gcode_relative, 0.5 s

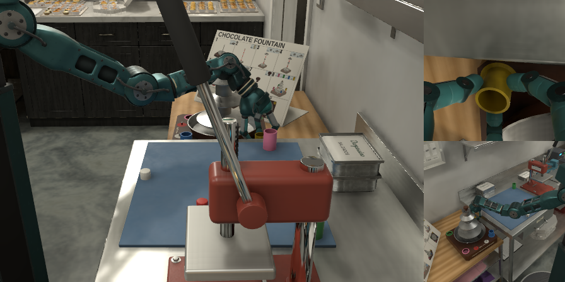R 528 456 860, 14 18 -97, -99 11 -12, 31, tips 0 -23 152, 21 12 152, -21 12 152. Base. Camera 903 -786 1458, -36 83 -43, 92 40 0

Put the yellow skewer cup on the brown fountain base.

G91 G1 X0.0 Y0.0 Z0.0 A0.0 B0.0 C0.0 S39.6
M100 (thumb) 0.0 -12.7 3.4
M100 (index) 13.5 10.9 4.2
M100 (middle) -13.5 9.9 4.5
